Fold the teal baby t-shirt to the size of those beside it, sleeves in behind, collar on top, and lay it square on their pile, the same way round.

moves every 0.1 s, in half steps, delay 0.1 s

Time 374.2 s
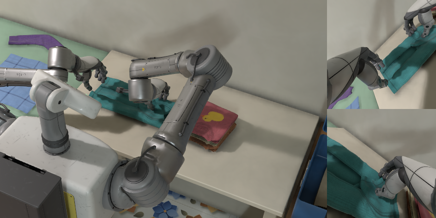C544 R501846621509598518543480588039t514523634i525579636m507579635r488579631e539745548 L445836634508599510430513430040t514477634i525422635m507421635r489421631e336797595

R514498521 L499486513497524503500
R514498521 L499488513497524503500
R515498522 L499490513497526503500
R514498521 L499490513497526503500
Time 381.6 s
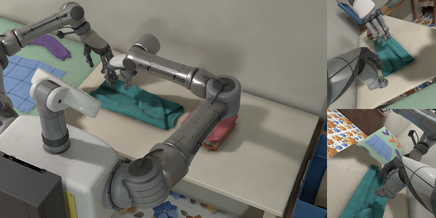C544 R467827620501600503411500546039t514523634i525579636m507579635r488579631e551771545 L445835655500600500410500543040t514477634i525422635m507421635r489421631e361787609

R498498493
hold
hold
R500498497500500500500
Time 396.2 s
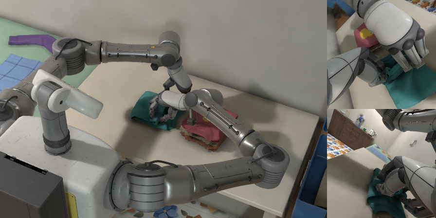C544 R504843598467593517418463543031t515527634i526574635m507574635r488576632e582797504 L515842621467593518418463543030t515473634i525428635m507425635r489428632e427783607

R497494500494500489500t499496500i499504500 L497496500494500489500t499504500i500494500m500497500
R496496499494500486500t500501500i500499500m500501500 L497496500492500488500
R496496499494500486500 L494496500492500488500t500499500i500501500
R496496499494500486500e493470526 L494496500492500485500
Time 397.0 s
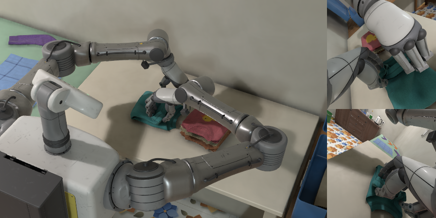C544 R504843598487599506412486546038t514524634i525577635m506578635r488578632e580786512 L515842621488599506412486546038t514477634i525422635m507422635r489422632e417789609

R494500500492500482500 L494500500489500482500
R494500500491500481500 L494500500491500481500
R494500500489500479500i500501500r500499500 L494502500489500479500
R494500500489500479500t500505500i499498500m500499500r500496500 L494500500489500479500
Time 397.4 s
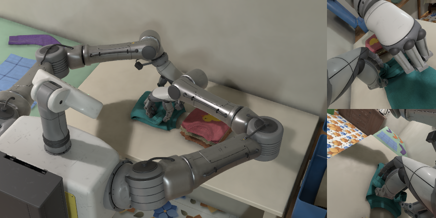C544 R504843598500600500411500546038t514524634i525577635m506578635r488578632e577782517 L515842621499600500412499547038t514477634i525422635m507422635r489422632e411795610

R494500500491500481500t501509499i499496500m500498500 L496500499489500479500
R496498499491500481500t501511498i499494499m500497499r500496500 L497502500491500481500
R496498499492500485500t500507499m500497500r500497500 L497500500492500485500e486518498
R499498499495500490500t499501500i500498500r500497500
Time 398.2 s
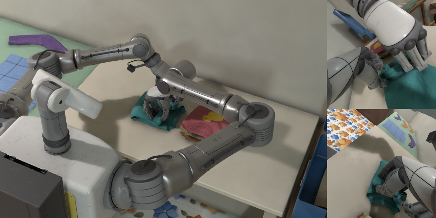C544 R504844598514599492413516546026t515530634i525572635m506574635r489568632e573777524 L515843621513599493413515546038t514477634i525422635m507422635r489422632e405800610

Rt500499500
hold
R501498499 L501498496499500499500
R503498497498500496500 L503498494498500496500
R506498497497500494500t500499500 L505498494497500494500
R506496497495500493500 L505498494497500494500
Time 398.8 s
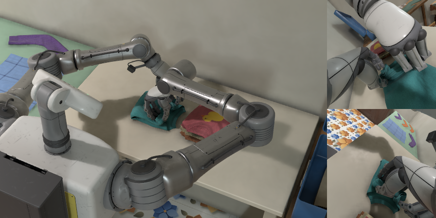C544 R505843598516598491413518546027t515530634i525572635m506574635r489568632e572776524 L516843621516598491413518546038t514477634i525422635m507422635r489422632e405801610

R507496495497500492500 L507498493497500494500
R508496494497500492500t499497500i500503500m500501500r500507500 L507498493497500492500
R511496494495500490500t499495500i500505500m500504500r500510500 L510498493497500492500
R511496494495500490500 L511498491497500492500
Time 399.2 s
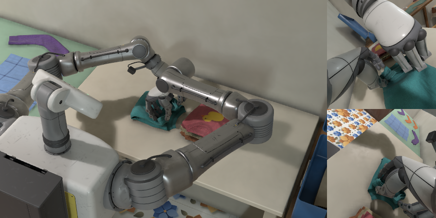C544 R507843597522597488414525545032t515527634i525575635m506575635r489574632e572774525 L518843620521597489414523546038t514477634i525422635m507422635r489422632e406803609

R511496494494500489500 L512498490495500493500
R511496494494500489500 L512498490495500493500
R511496494494500489500 L514498488497500492500
R512498492495500490500 L515498489497500492500
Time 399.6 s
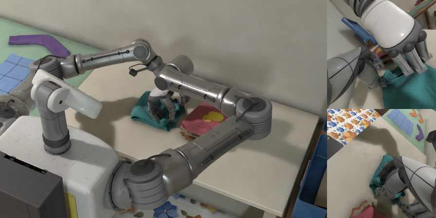C544 R510842596529594484416533544037t514524634i525577635m506578635r489578632e570772527 L521843618526596486415529545038t514477634i525422635m507422635r489422632e407806608

R515498489495500490500 L516498488495500493500
R515496489495500490500 L516498488497500494500
R515496489495500490500 L516498488497500494500
R514496491497500492500 L515498489498498493500
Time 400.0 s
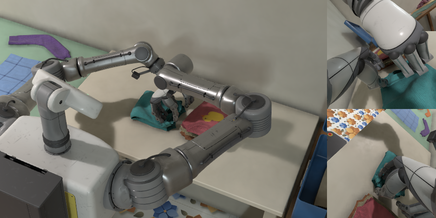C544 R514842594536591481419541543037t514524634i525577635m506578635r489578632e570770527 L526842615530594483417535544038t514477634i525422635m507422635r489422632e409808607

R514496491497500494500 L512498490497498494500
R512494492497500494500 L509494490497500494500
R510488493e497488503 L508488494
R508482494e500482497 L508482494
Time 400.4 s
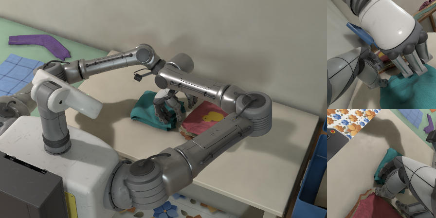C544 R517840593539590479420544542037t514524634i525577635m506578635r489578632e570768526 L528841614533593482418538543038t514477634i525422635m507422635r489422632e410809606

R505478494e501484496 L505476494
R504478496e501492496 L503476494501500501500
R503476497502500504500e505496494 L499474499503500503500e506476505
R501478496503500506500 L497478497502500504500
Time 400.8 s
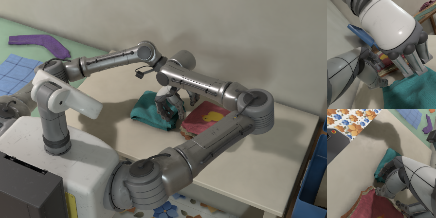C544 R518836592537591480420542542037t514524634i525577635m506578635r489578632e571765525 L529837614532593483417536543038t514477634i525422635m507422635r489422632e411806607

R501478496505500507500 L497478500503500506500
R500482494505500510500 L496484499503500506500
R501482496505500510500 L494482500503500506500
R500482494503500508500 L493482499503500506500
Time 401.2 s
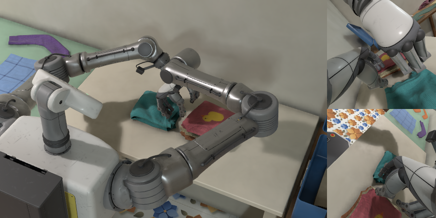C544 R518833592532593483418536543037t514524634i525577635m506578635r489578632e574765521 L528834614529595485416532544038t514477634i525422635m507422635r489422632e411802608

R497482494505500507500 L490482499
R498484496505500507500 L489484500503500503500
R500484494503500506500 L487486502503500503500
R498486493503500506500 L490486502502500504500
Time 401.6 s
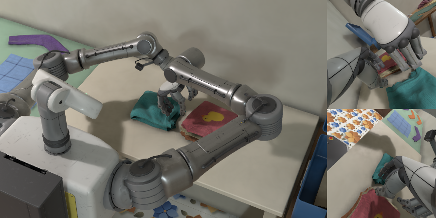C544 R518830591527595486416530544037t514524634i525577635m506578635r489578632e576764518 L526831614526596487415529545038t514477634i525422635m507422635r489422632e410799609

R497486494503500506500 L490488502502500504500
R498488496503500506500 L490488502502500504500
R498490496502500504500 L489490500
R497492497502500504500 L492492500501500501500
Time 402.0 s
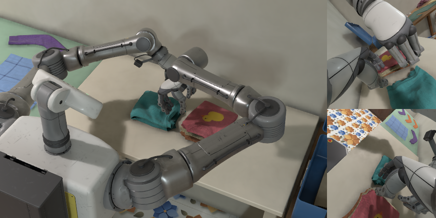C544 R518828590524596488415527545037t514524634i525577635m506578635r489578632e577764515 L524829615523596487415527545038t514477634i525422635m507422635r489422632e410797610

R497494497 L493494499
L496496499
hold
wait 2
R503494494500504500500 L493498499t500498500i500502500m500502500r500502500
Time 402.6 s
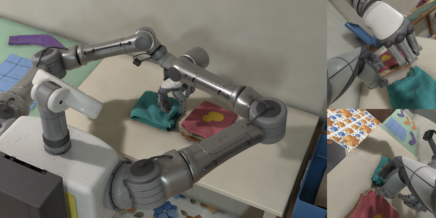C544 R518827590523597488414526545037t514524634i525577635m506578635r489578632e578764515 L524828615523597488415526545038t514477634i525422635m507422635r489422632e409797610

R508490488501506501500 L486498501t500497500m500501500
R513488482501508501500 L480498504t501488498i500506499m500503499
R516488480501508501500 L479500502t500498500i500502500m500502500
R520486478503510503500 L475500504t500493498i500504499m500503499
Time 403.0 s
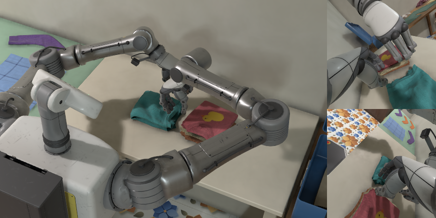C544 R520825587521597488417524549037t514524634i525577635m506578635r489578632e580763510 L521829616523597488415526545027t515469633i525427635m507425635r489424632e406797611

R522484474502512504500 L472500504500498500500t499505501i500498501m500500501
R523482472502514504500 L469500504
R524480471504514504500 L468500503t499505501
R527482468504516504500 L466502504499498499500
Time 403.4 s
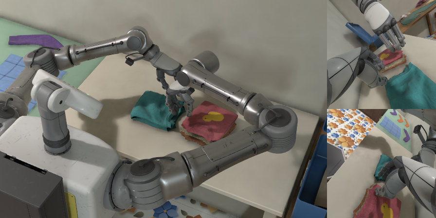C544 R525823583518598488420521557037t514524634i525577635m506578635r489578632e584761501 L516829617523597488414526544032t515473634i525425636m507425636r489424632e400798611

R528484466503516506500e515486448 L466502504
R530484465502516504500 L465504506e469500501
R533482465502518504500 L462504506
R532484462503518506500 L462506506
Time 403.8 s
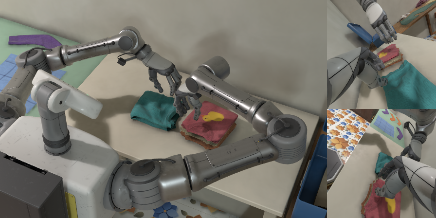C544 R532819575512599489428517567037t514524634i525577635m506578635r489578632e587758488 L508830618524596488414527543033t515474634i525425636m507425636r489424632e393799612

R532486462504518504500 L463506504500498500500
R532488462504520504500 L465506503
R531488461504520504500 L463506504
R531490461506520503500 L463508504499498499500
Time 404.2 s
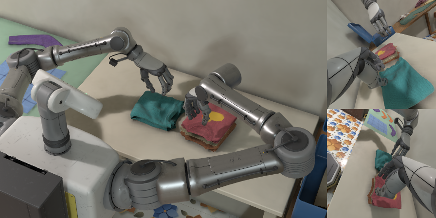C544 R538817568508599491437512576037t514524634i525577635m506578635r489578632e589756474 L502831619524596488413527542033t515474634i525425636m507425636r489424632e386800611

R532490462506520503500 L465508503
R532490462506520503500 L466512504
R531490463506518503500 L469512504
R528492463504518504500 L470514503499500499500
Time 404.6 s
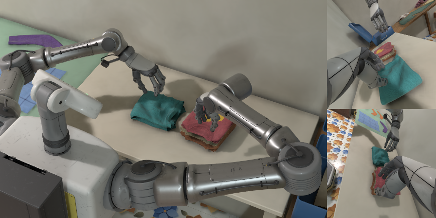C544 R546815560504600495449507586037t514524634i525577635m506578635r489578632e588754459 L494834621525596488413528541033t515474634i525425636m507425636r489424632e379802610

R526494466504516504500 L472514501
R523494469506516503500 L475516501
R523496469504514501500 L475516501500498500500
R520496472503514503500 L479514499
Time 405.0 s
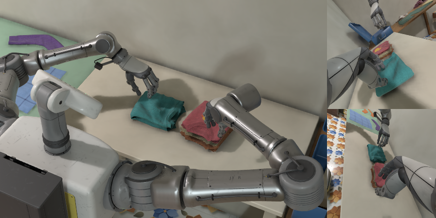C544 R550814554502600498458503591037t514524634i525577635m506578635r489578632e586752447 L490837621526596488413529541033t515474634i525425636m507425636r489424632e374804609

R517496475503512503500 L480514501
R513498480501510501500 L485510502
R512498484501508501500 L486508501
hold
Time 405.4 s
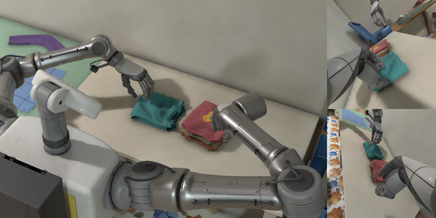C544 R555814549500600500467500594037t514524634i525577635m506578635r489578632e584750441 L486840621526596488413529540033t515474634i525425636m507425636r489424632e371806608

R501498496
hold
hold
L499502499
L499506499
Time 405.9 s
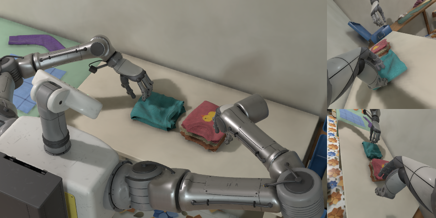C544 R555814549500600500467500594037t514524634i525577635m506578635r489578632e584750440 L486841621526596488413529540033t515474634i525425636m507425636r489424632e371806608

L499508499
L499508499
L499510499
L499514499
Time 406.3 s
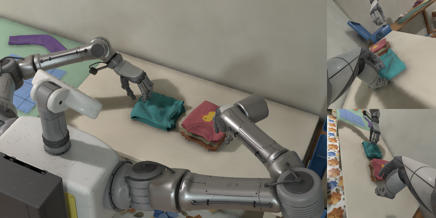C544 R555814549500600500467500594037t514524634i525577635m506578635r489578632e584750440 L486843621526596488413529540033t515474634i525425636m507425636r489424632e371807608

L499514499
L499514499
L499514499501500501500e504500501
L499514499
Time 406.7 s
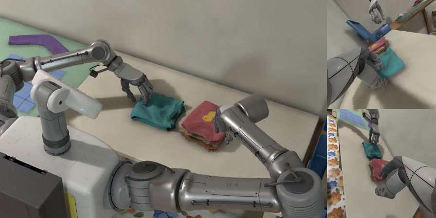C544 R555814549500600500467500594037t514524634i525577635m506578635r489578632e584750440 L486847621525596488413528540033t515474634i525425636m507425636r489424632e372808607

L499510499
L499510499
L499508499
L499506499
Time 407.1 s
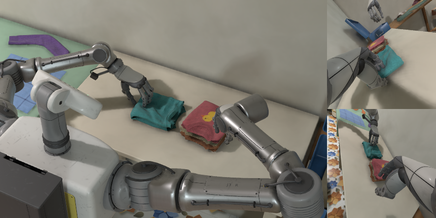C544 R555814549500600500467500594037t514524634i525577635m506578635r489578632e584750440 L486849621525596488413528540032t515473634i525425636m507425636r489424632e372809607

hold
hold
L500504497502500504500
L503504497503500508500
L503504497506500511500
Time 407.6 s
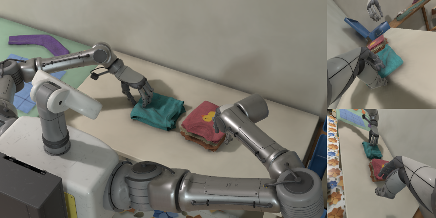C544 R555814549500600500467500594037t514524634i525577635m506578635r489578632e584750440 L486849621521597490412523541032t515473634i525425636m507425636r489424632e373808608

L503504497506500511500
L503504497506500511500
L503504497505500510500
Lm500501500
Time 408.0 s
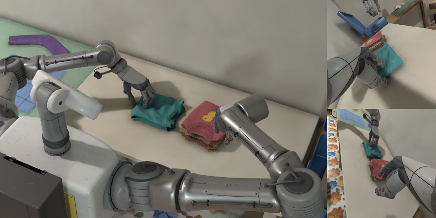C544 R555814549500600500467500594037t514524634i525577635m506578635r489578632e584750440 L486849621514599494410516541032t515473634i525425636m507425635r489424632e376805609

hold
Lt500501501
Li500500499
Lt500499500i500503499m500502500r500503500
L500502497499500499500t501496500i500505500m500505500r500506500
L501502496498500496500t501494500i500503501m500505500
L501502496495500493500i500504500m500505500r500506500
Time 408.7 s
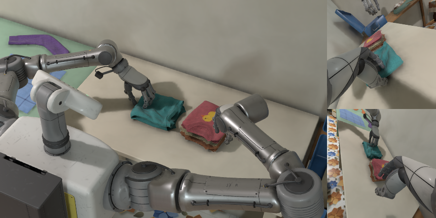C544 R555814549500600500467500594037t514524634i525577635m506578635r489578632e584750440 L487849621515599493410516541027t515471634i525428635m507428635r489428632e376805609

L501502496495500490500t501495500i500506500m500505500r500506500
L503502497494500489500t501495500i500506500m500505500r500506500
L501502499495500487500t501495500i500505500m500505500r500506499
L500502497494500486500t501495500i500506500m500505500r500506499
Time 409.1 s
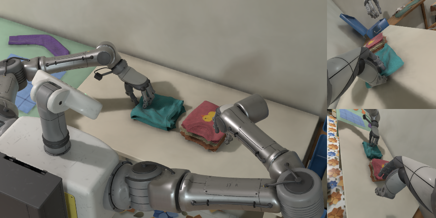C544 R555814549500600500467500594037t514524634i525577635m506578635r489578632e584750440 L488849620522597490412525541013t516464635i525435636m507435635r489436632e375809608

L500502497492500482500t501495500i500506500m500505500r500506500
L500504497491500481500t501495500i500506500m500506500r500505500
L499504499491500481500t501494500i500507500m500506500r500505500
L500504497494500486500t501494499i500507499m500506499r500506500
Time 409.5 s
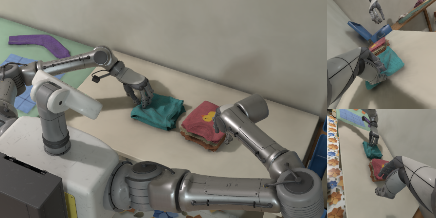C544 R555814549500600500467500594037t514524634i525577635m506578635r489578632e584750440 L489849620534593484416538539004t517460635i525440637m507440636r489441632e372814605

Lt500498499i500509498m500507499r500506500
Lm500508499r500506499
Li499504499m500508499
Lt502483495i497510496m499506496
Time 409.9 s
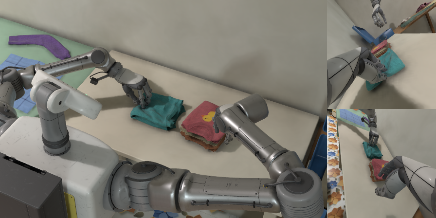C544 R555814548500600500467500594037t514524634i525577635m506578635r489578632e584750440 L489849620537591483417541538002t516462635i526444636m507444638r489447632e372815605

Lt504469488i495517493m499509494
Lt505459480i493522489m499512492
L499504499t505460481i492521490
Lt505461481
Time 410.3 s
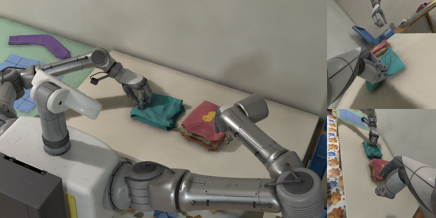C544 R555814549500600500467500594037t514524634i525577635m506578635r489578632e584750440 L489849620537591483417541538000t517459635i527446636m509442637r489448631e372816604

Lt505461481i492521490
Lt505461481i493523489m496515493
Lt505461481
Lt505461480m497515492
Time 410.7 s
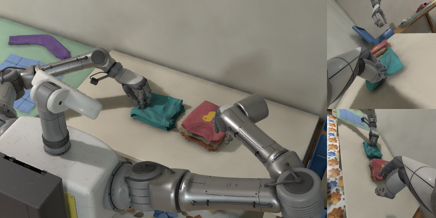C544 R555814549500600500467500594037t514524634i525577635m506578635r489578632e584750440 L489849620537591483417541538000t517458635i526445636m507442637r489448631e372816604

Lt505462480
Lt505462480
Lt505461480
Lt505461480
L500500497t505462480
L500496497t505462480
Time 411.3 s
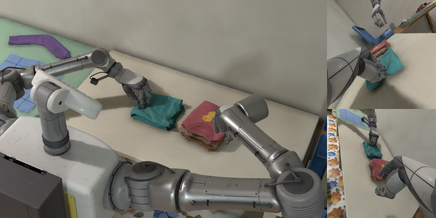C544 R555814549500600500467500594037t514524634i525577635m506578635r489578632e584750440 L489849620537591483417541538000t517458635i526445636m510443637r489448631e372816604

L500490497t505461480
L500484497t505461480
L500478497t505462480
L500474497t505462480e502482507
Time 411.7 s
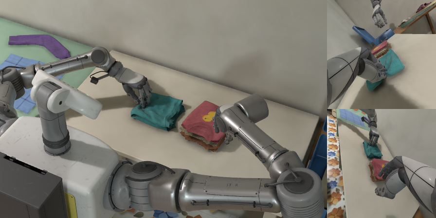C544 R555814549500600500467500594037t514524634i525577635m506578635r489578632e584750440 L489847620537591483417541538000t517458635i526444636m510443637r489449631e372814605

L499472499t505461480
L500472500t505461480
L501472499t505461480
L503470497500500503500t505462480
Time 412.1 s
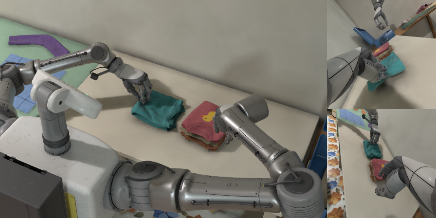C544 R555814549500600500467500594037t514524634i525577635m506578635r489578632e584750440 L490841620537591483417541538000t517458635i526444636m510443637r489449631e372811606

L504468496503500506500t505462480
L505468494503500506500t505461480
L507470493503500506500t505461480
L508472494502500504500t505461480
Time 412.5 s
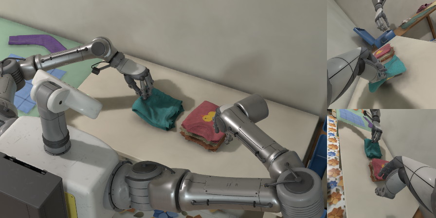C544 R555814549500600500467500594037t514524634i525577635m506578635r489578632e584750440 L491836619534593484416537539000t517458635i526444636m510443637r489449631e373806608

L508474494502500504500t505462480
L508474494502500504500t505462480
L510476493502500504500t505461480
L510478493502500504500t505461480
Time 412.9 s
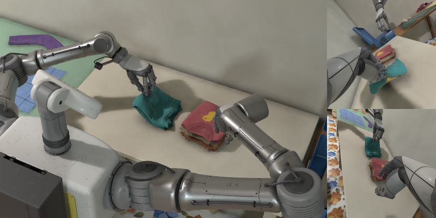C544 R555814549500600500467500594037t514524634i525577635m506578635r489578632e584750440 L493831618530594486414534539000t517458635i526445636m510443637r489449631e376802610

L507482495503500503500t505461480
L504484496503500503500t505462480
L501488496t505462480
L500494497t505461480
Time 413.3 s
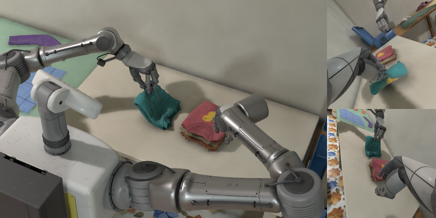C544 R555814549500600500467500594037t514524634i525577635m506578635r489578632e584750440 L495827617528595487414531540000t517458635i526445636m510443637r489449631e378800611

Lt505461480
Lt505462480
Lt505462480
Lt505461480
L499496499t505461480
L500492497500500503500t505462480
